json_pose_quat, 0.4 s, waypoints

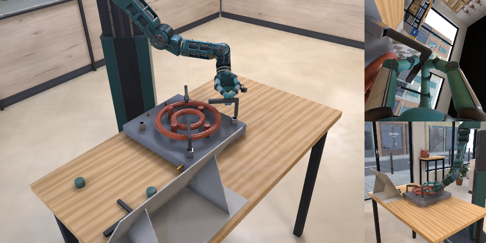R 438 463 171, 100 4 0, 0 1 100, 8, tips 0 -23 152, 6 3 147, -6 3 147. Base. Camera 1503 336 809, -82 -4 -57, -1 100 -5
{"arm": {"position": [0.438, 0.463, 0.171], "rotation": [0.492, 0.490, 0.511, 0.506], "gripper": 0.008, "thumb": [0.000, -0.023, 0.152], "index": [0.006, 0.003, 0.147], "middle": [-0.006, 0.003, 0.147]}, "base": [0.000, 0.000, 0.000]}

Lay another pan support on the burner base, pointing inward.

{"arm": {"position": [0.436, 0.460, 0.172], "rotation": [0.505, 0.482, 0.496, 0.516], "gripper": 0.013, "thumb": [0.000, 0.008, 0.134], "index": [-0.016, -0.009, 0.128], "middle": [0.017, -0.009, 0.128]}, "base": [0.000, 0.000, -0.001]}
